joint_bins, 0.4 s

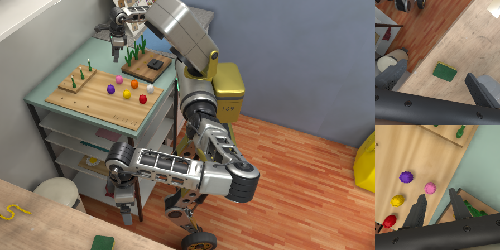R joints 73 88 -61 117 -89 90 18, 374 -389 149, 19 4 -98, 19 -98 0, 43. L joints 28 114 -15 115 116 -95 17, 291 431 234, 0 0 -100, 0 100 0, 110. Torso joints 414. Base. Camera 211 889 1056, -11 -67 -74, -99 11 5

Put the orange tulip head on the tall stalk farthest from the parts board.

149 113 91 142 98 113 209 99 127 129 128 128 129 129 127 255 128 128 128 128
